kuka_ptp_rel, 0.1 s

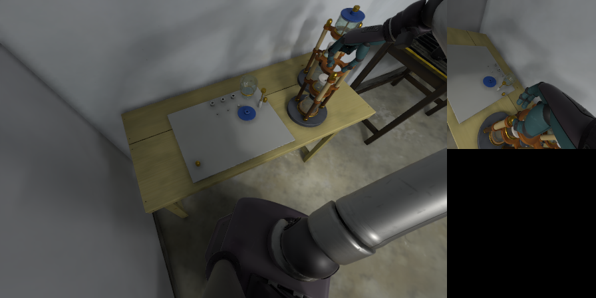R joints 35 41 44 64 12 72 -76, 621 10 331, 2 4 -100, 32 95 5, 29, tips 15 25 124, 23 69 125, 6 69 125, -10 40 66, -21 39 59. Torso joints 604. Camera 1 175 750, 42 16 -89, 36 -93 0

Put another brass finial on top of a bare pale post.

PTP_REL {A1 0.44, A2 -1.41, A3 1.04, A4 3.81, A5 0.43, A6 -1.35, A7 -1.49}
GRIP(29.8)
